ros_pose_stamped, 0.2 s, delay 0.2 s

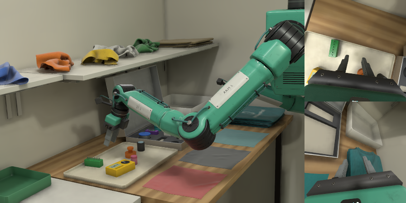R 409 -344 107, 59 -55 -59, 1 -73 69, 49. L 728 247 80, 37 -3 -93, -7 -100 1, 41. Base. Camera -29 1687 585, 36 -91 -21, -93 -36 -4
right_pose: {position: {x: 0.4090, y: -0.3437, z: 0.1065}, orientation: {x: 0.884, y: 0.116, z: 0.286, w: 0.351}}
right_gripper: {position: 0.0488}
left_pose: {position: {x: 0.7279, y: 0.2472, z: 0.0800}, orientation: {x: 0.981, y: -0.032, z: 0.190, w: 0.009}}
left_gripper: {position: 0.0411}
base: {forward: 0.0000, left: 0.0000, turn_left: 0.000}

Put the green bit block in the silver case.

right_pose: {position: {x: 0.4091, y: -0.3436, z: 0.1065}, orientation: {x: 0.884, y: 0.116, z: 0.286, w: 0.351}}
left_pose: {position: {x: 0.7532, y: 0.3182, z: 0.0689}, orientation: {x: 0.981, y: -0.024, z: 0.193, w: 0.005}}
